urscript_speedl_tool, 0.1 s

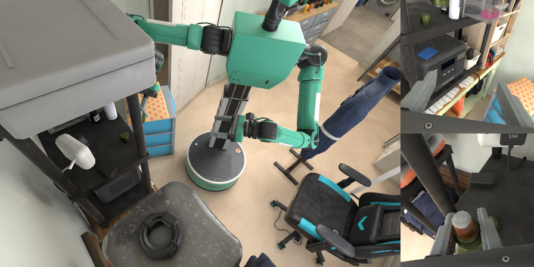R -159 611 505, -20 57 -79, -97 -1 24, 28. L 153 695 540, -92 28 26, 27 2 96, 80. Camera 2021, 11 81 58, 99 -13 0

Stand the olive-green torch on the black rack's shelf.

speedl(in_tool([0.066, 0.107, 0.090, -0.74, 0.00, 0.51]), a=5) # right
rq_move(255) # right
speedl(in_tool([0.000, 0.000, 0.000, 0.00, 0.00, 0.00]), a=5) # left
rq_move(69) # left
